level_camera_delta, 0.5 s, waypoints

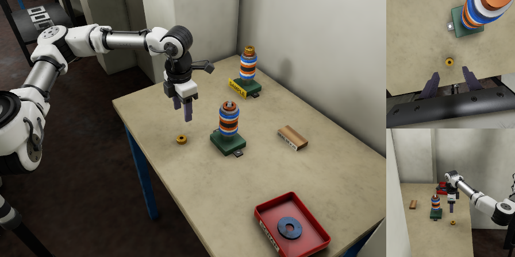R -56 586 686, 0 100 0, 51 0 -86, 56. Base. Camera 716, -3 69 72, 100 4 0

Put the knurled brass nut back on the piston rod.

R487594501500500500500
